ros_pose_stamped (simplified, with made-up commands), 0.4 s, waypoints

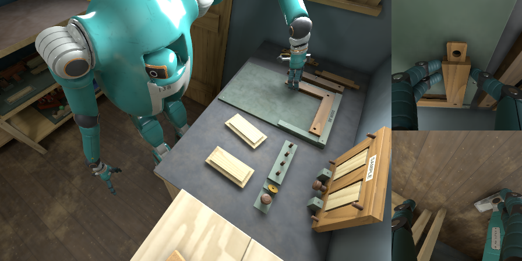R -34 -403 358, 23 4 -97, -78 61 -16, 126, tips 0 -75 146, 12 74 147, -12 74 147. L 448 457 884, 36 5 -93, -16 99 -1, 44, tips 0 30 145, 12 -31 146, -12 -31 147. Base. Camera 577 -313 1461, -40 39 -83, 71 70 -1
right_pose: {position: {x: -0.0340, y: -0.4028, z: 0.3575}, orientation: {x: -0.442, y: 0.889, z: -0.032, w: 0.116}}
right_gripper: {position: 0.1261}
right_thumb: {thumb_x: 0.0000, thumb_y: -0.0749, thumb_z: 0.1456}
right_index: {index_x: 0.0115, index_y: 0.0736, index_z: 0.1467}
right_middle: {middle_x: -0.0115, middle_y: 0.0736, middle_z: 0.1467}
left_pose: {position: {x: 0.4477, y: 0.4574, z: 0.8839}, orientation: {x: -0.081, y: 0.979, z: 0.010, w: 0.186}}
left_gripper: {position: 0.0439}
left_thumb: {thumb_x: 0.0000, thumb_y: 0.0297, thumb_z: 0.1453}
left_index: {index_x: 0.0115, index_y: -0.0312, index_z: 0.1463}
left_middle: {middle_x: -0.0115, middle_y: -0.0314, middle_z: 0.1467}
base: {forward: 0.0000, left: 0.0000, turn_left: 0.000}

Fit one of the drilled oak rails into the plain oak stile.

left_pose: {position: {x: 0.4483, y: 0.4578, z: 0.9049}, orientation: {x: -0.080, y: 0.979, z: 0.010, w: 0.186}}
left_gripper: {position: 0.0550}
left_thumb: {thumb_x: 0.0000, thumb_y: 0.0362, thumb_z: 0.1453}
left_index: {index_x: 0.0115, index_y: -0.0352, index_z: 0.1463}
left_middle: {middle_x: -0.0115, middle_y: -0.0355, middle_z: 0.1467}
base: {forward: -0.0001, left: 0.0000, turn_left: 0.000}
